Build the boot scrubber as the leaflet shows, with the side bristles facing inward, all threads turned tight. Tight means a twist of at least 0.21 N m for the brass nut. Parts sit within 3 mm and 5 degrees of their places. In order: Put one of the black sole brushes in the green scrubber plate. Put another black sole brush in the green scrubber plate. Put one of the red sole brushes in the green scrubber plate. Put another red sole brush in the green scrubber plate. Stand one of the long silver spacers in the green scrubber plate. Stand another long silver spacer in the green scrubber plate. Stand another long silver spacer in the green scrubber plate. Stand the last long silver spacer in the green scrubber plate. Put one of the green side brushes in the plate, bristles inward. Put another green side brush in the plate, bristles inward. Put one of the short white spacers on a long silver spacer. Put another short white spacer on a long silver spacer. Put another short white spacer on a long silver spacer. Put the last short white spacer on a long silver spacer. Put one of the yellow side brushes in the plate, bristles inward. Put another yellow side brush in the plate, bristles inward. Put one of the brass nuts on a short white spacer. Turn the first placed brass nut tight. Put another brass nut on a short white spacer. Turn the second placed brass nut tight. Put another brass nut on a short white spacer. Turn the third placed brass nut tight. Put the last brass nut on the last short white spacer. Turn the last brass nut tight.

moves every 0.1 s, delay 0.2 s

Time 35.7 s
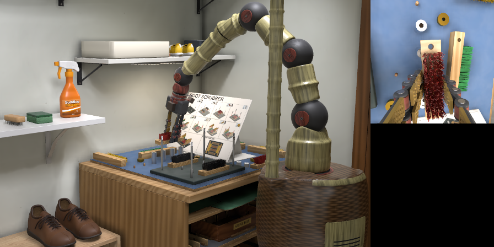C509 R487601790481597517430475567034e568473725

R528493443495501496500
R526496446495501496500e513486479
R524501449496501496500
R519506457
R515510464497500497500
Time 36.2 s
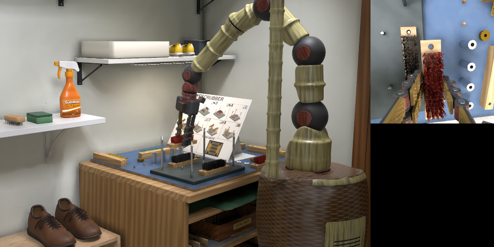C509 R501600760488599511430484570034e578465711

R511507474
R508503482
R505500490
hold
R502498499
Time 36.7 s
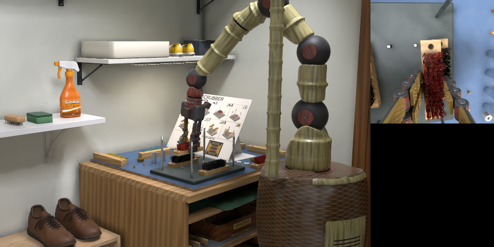C509 R505604750490599509430486570034e580464707

hold
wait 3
R501498501
R500499501
hold
hold
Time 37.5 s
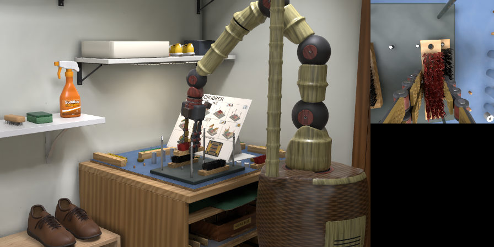C509 R505603750490599509430487570034e580464707

hold
R508503493e503506497
R513509487500500499500e504507496
R514516486
R508516491
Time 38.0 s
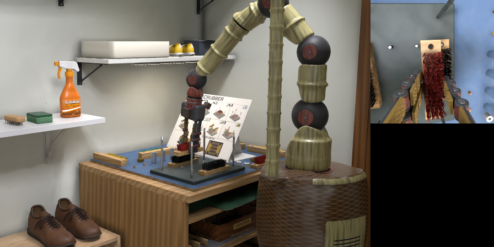C509 R506605749491599509430487570034e581466706

R505517496
R502513499
R501509500
R502508499
R502508499
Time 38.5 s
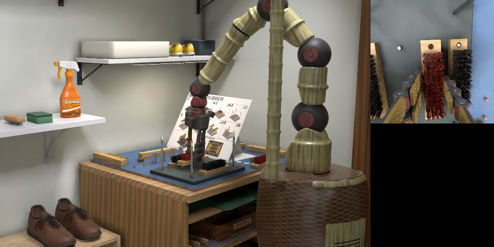C509 R509614746492599509430488570034e578468707

R501507499
R501504499
hold
hold
R501499499500500500510
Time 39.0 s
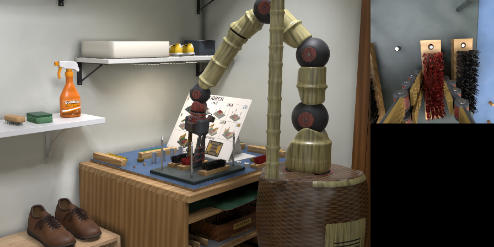C509 R509617746492599509430488570034e576469708

R501499499500500500506
hold
hold
hold
hold
hold
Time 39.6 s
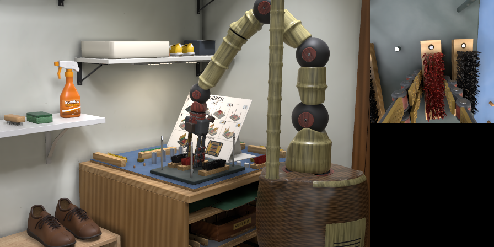C509 R509618745492599509429488570040e576469708

hold
R501485500
R503471501
R514463509499500500500
R529467517498500499512
R543479528497499497500
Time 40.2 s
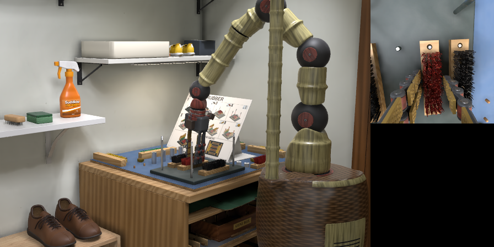C509 R511609746491599509430488570040e582466706

R551490533496499496500
R555498535495499496500
R557500534496499496500
R561502528497500496500
R564502521498500497500
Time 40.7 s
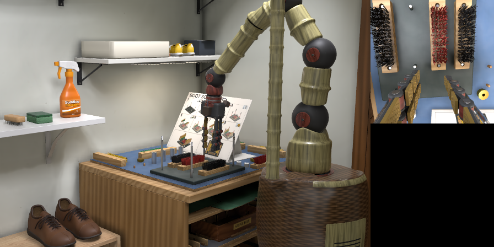C509 R532603761495600502428495569051e593463708

R566502512499500497500
R567501507
R565502504
R561502503501501498500
R552502502
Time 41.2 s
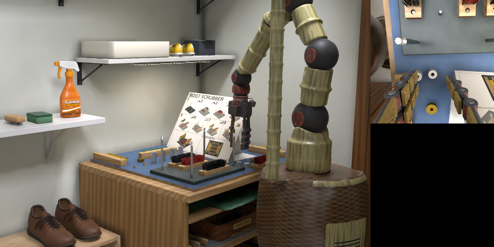C509 R567605769497600499428499569052e604461705

R542501502
R530503501501500498500
R520504500
R510503499
R504501500
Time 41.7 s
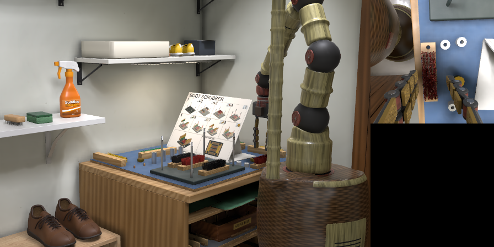C509 R585606770498600500428499570052e608461702

R501499500500500499500
hold
hold
R498506498
R495515498
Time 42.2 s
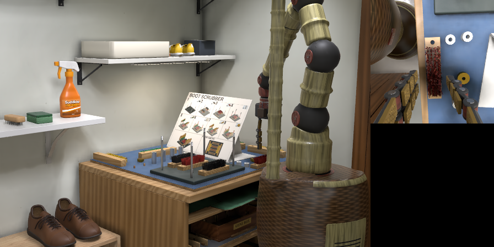C509 R586607770500600500428500570052e608461703

R496523498
R499524499
R501523498
R501518499
R501513499
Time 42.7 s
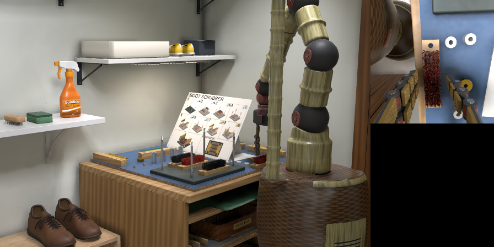C509 R584616770500600500428500570052e605464711

R501507499501500500472
R501504499
R501502499500500500500
hold
hold
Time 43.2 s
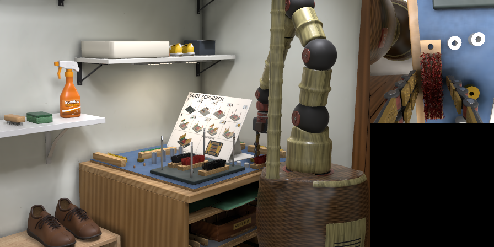C509 R584622770500600500428500570050e603466715

hold
hold
hold
hold
R501485499
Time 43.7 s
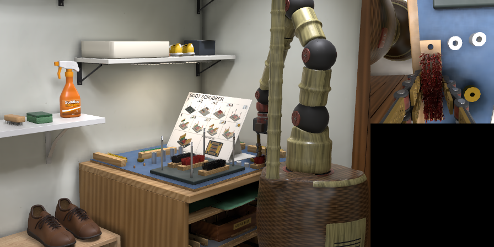C509 R585623770500600500429500570033e603466716

R499470497
R489457488502499499500
R479454476502499497500
R471452468503498497500
R469452465502498497500
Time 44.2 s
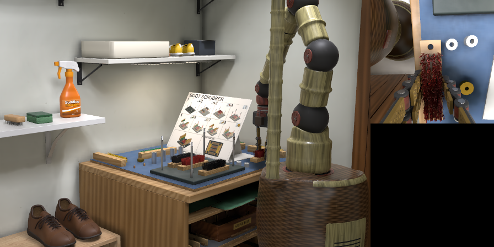C509 R582611767501600502428500569033e608461700

R469453463501499498500
R468455463501499498500
R464459462501499499500
R459465462501499499500
R452475464500499499500
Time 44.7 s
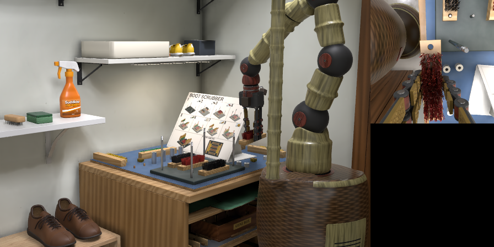C509 R566588748507599507426500568033e621459682

R446486467500499500500
R443503472499500502500
R445519478497500504500
R455535486495501505500
R467544494494503506500
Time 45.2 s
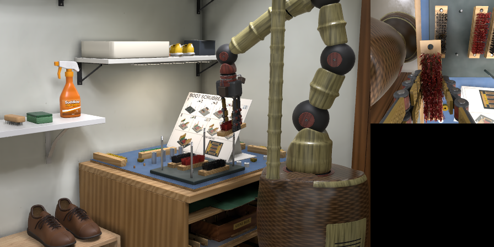C509 R540581732509599509426500567033e612458690

R479545500494504506500
R486538503496503505500
R490526501
R492515499499501502500
R495506498
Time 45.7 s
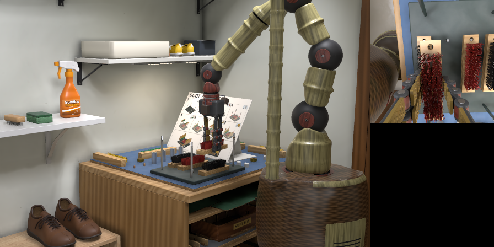C509 R526602731502600501428501570033e594462698

hold
hold
hold
hold
R496502506
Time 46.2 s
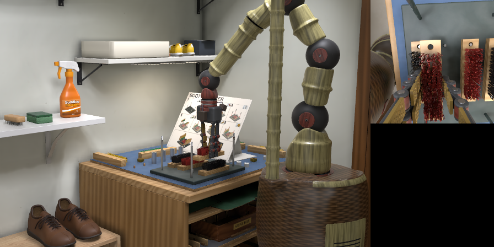C509 R524604731501600500429500570033e592462699

R490506511
R488512513
R490516511
R496516506501500501500
R499513502
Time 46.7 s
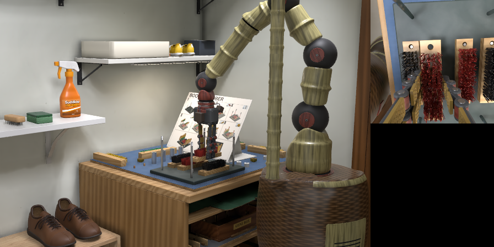C509 R520608735501600499429501570033e584465704

R502510500
R501508499
R501506500
R501506500
R502507500
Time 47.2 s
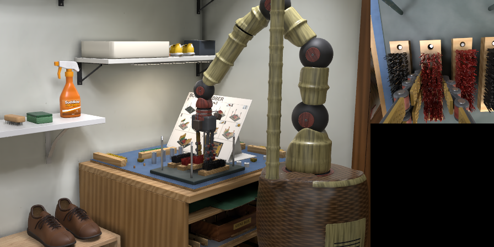C509 R519615736500600500429500570033e580467706

R501506499
R501503499
hold
hold
R502499499500500500510
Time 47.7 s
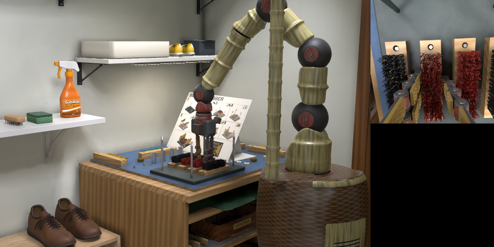C509 R519618736500600500429500570033e578468707

R502499499500500500507
hold
hold
R501499500
hold
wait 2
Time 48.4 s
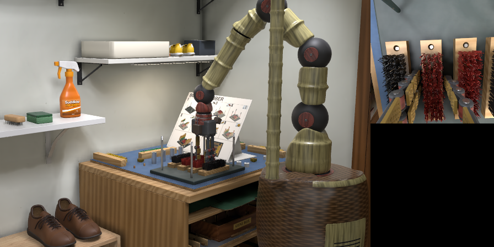C509 R519618736500600500429500570041e578468707

hold
hold
R501486499
R500473501
R493462509
R485463520500501500500
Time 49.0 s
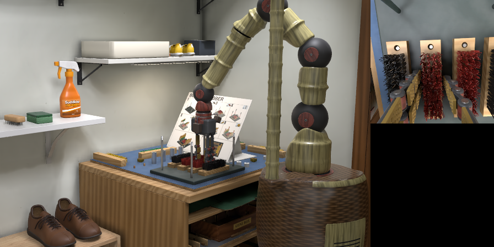C509 R518614736500600500429500570040e581466705

R472473534500502500500
R463486543
R459496548500502500500
R459498548500502500500
R461500547501503501500
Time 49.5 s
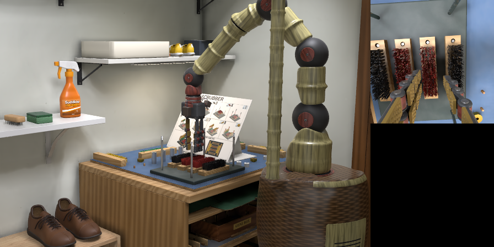C509 R504603753500600500430500572040e575468712

R462501546501502501500
R464503545501502501500
R465504542501502501500
R471507535
R477507527501501501500
